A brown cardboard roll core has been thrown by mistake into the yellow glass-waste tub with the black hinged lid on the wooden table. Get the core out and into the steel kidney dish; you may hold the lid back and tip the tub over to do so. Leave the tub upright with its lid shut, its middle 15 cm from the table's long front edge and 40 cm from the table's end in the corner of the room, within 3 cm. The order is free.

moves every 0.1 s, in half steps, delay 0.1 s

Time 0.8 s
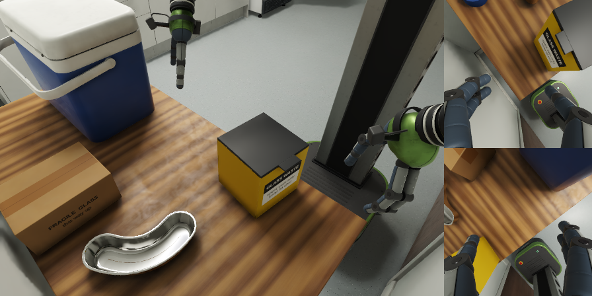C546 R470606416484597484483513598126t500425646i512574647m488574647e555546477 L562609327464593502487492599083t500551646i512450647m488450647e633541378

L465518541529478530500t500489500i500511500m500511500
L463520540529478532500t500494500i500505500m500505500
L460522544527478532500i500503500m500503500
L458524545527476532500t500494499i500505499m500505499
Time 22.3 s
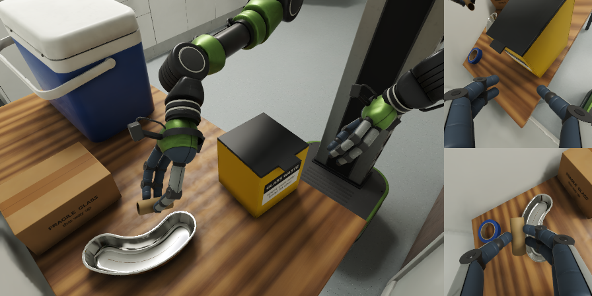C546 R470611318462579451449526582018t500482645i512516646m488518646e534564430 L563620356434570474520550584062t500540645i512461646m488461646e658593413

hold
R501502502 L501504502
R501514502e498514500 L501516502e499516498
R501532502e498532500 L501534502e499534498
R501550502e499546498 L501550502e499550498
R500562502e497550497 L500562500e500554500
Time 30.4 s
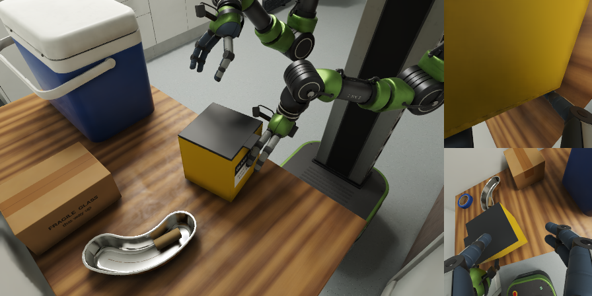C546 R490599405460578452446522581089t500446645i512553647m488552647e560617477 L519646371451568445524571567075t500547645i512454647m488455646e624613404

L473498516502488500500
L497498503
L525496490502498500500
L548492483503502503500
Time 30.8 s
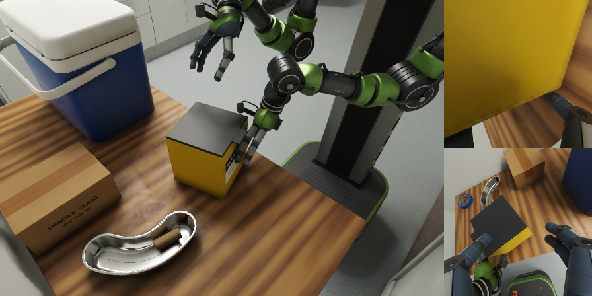C546 R490599405460578452446522581089t500446645i512553647m488552647e560617477 L515646374455568443519570568075t500547645i512454647m488455646e621612405

L567476486513508507500
L580460495522512512500
L587446506530516514500
L588440512531518514500
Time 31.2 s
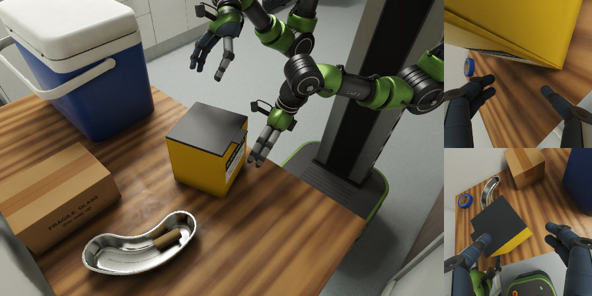C546 R490598405460578451446522581089t500446645i512553647m488552647e560617477 L526642372449571451520565573075t500547645i512454647m488455646e633616404

L579442514530518512500
L564452514524514510500
L541470510517510506500
L521486505
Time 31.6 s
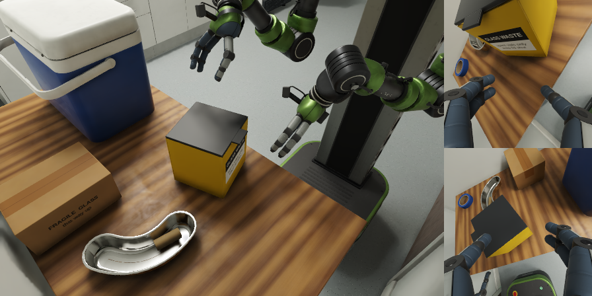C546 R490598405460578452446522581089t500446645i512553647m488552647e560617477 L538633374440574469523553581075t500547645i512454647m488455646e642617405

hold
hold
hold
hold
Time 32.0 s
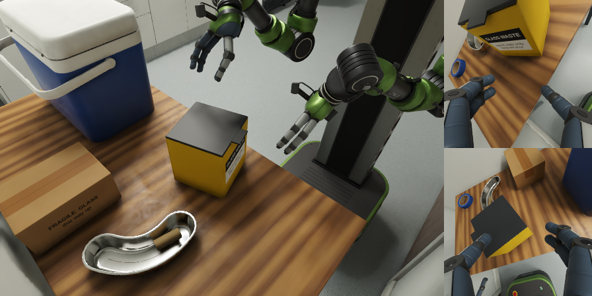C546 R490599405460578452446522581089t500446645i512553647m488552647e560617477 L540632375440574471524551582075t500547645i512454647m488455646e643617405

hold
hold
hold
hold
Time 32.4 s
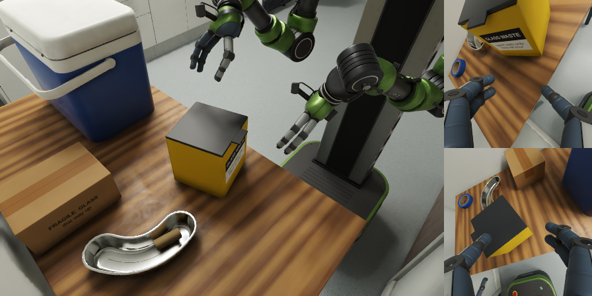C546 R490598405460578452446522581089t500446645i512553647m488552647e560617477 L540632375440574471524551582075t500547645i512454647m488455646e643617405

hold
L502498500
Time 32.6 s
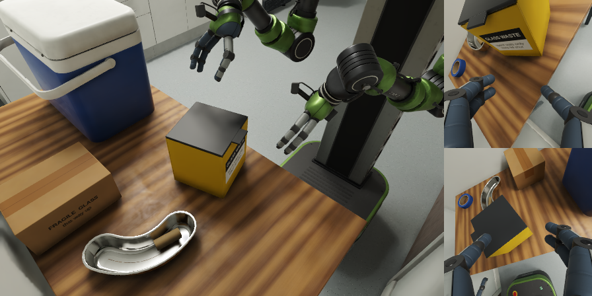C546 R490598405460578452446522581089t500446645i512553647m488552647e560617477 L540632375440574471524551582075t500547645i512454647m488455646e643617405

done
